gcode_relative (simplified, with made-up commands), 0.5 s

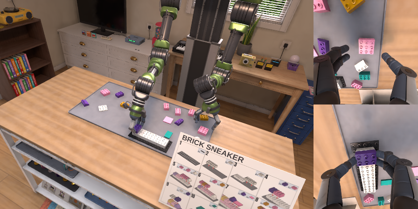R 712 -84 915, -5 0 -100, -100 2 5, 41, tips 0 -28 144, 12 30 146, -12 30 146. L 519 228 933, -1 -2 -100, 14 99 -2, 77, tips 0 47 146, 12 -47 147, -12 -46 147. Base. Camera 1371 286 1662, -73 -30 -61, -43 90 8

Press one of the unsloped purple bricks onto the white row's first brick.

T1 G91 G1 X-1.9 Y1.3 Z-0.7 A0.1 B-0.8 C0.1 S26.6
T1 M100 (thumb) 0.0 1.5 -0.4
T1 M100 (index) 0.0 1.4 1.4
T1 M100 (middle) 0.0 0.9 0.7
T2 G91 G1 X0.0 Y0.0 Z0.0 A0.0 B0.0 C0.0 S77.1
